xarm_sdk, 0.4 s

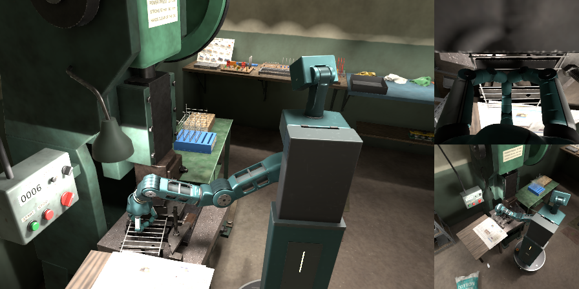R -52 605 868, -2 0 -100, -45 -89 1, 3, tips 0 -8 136, 9 5 135, -9 5 136. Base. Camera -963 262 1754, 88 5 -47, 7 -100 3
arm.set_servo_cartesian([-52.1, 605.3, 867.8, 179.6, 0.8, -27.0])
arm.set_gripper_position(14)
arm.move_thumb(0.0, -8.1, 136.3)
arm.move_index(9.0, 5.2, 135.3)
arm.move_middle(-8.8, 5.1, 136.5)
base.move(0.0, 0.0, 0.0)

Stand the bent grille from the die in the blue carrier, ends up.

arm.set_servo_cartesian([-69.4, 604.5, 890.2, 179.6, 0.8, -27.0])
arm.set_gripper_position(0)
arm.move_thumb(0.0, -4.1, 133.3)
arm.move_index(5.0, 3.2, 132.3)
arm.move_middle(-1.8, 1.1, 131.5)
